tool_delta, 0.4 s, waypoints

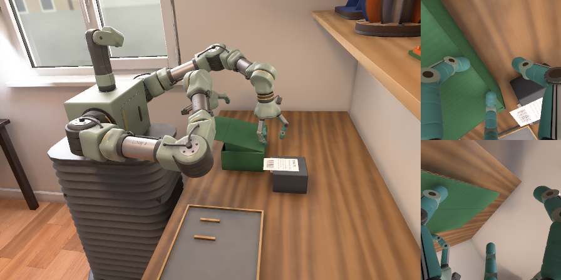R -25 427 1085, 15 70 70, 4 -71 70, 130, tips 0 -74 147, 63 37 147, -63 36 147. L 193 522 1014, 11 99 -2, 97 -12 -20, 68, tips 0 42 146, 36 -21 146, -36 -21 147. Base. Camera 622, -3 46 89, 100 7 0

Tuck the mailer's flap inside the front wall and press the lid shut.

R513456543500500500501t500500500i499500500m500500500 L500499508500500500501t500500500i500500501m500500500 B500500500
